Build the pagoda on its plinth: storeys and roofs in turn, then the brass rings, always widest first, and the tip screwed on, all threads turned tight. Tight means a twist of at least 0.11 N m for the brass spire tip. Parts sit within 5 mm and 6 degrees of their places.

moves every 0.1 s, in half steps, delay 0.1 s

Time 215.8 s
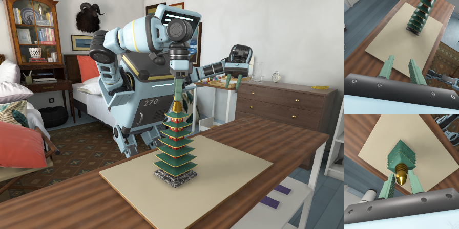C517 R507541434500600500481500598033e437501463 L572544507470574440411500545037e599523614

R500500500500418500500
R499500498500400500500
R500500500501396502500
R500500500503394500500e502510496
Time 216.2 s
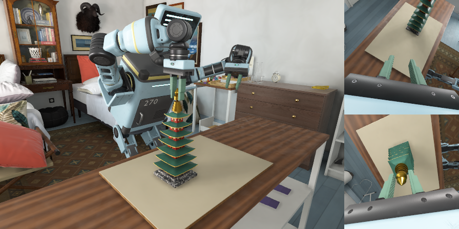C517 R507541434500600500426500567033e437504461 L572544507470574440411500545037e599523614

R500502500503394500500
R500500500500396500500
R500500500500396500500
R500500500500396500500
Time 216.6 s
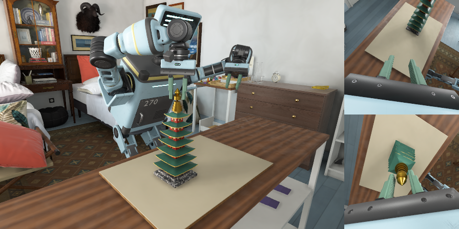C517 R507541434500600500400500495033e437507459 L572544507470574440411500545037e599523614

R500500500501396502500
R500500500501394502500
R500502500502394499500e499506496
R500500500502396499500
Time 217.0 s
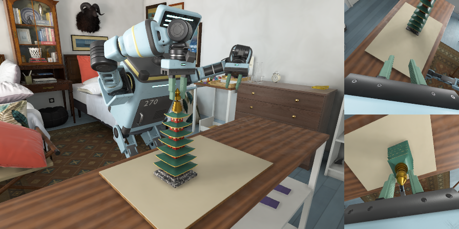C517 R507542434500600500441500419033e437509458 L572544507470574440411500545037e599523614

R500500500500396500500
R500500500501396502500
R500500500501396502500
R500500500503396500500
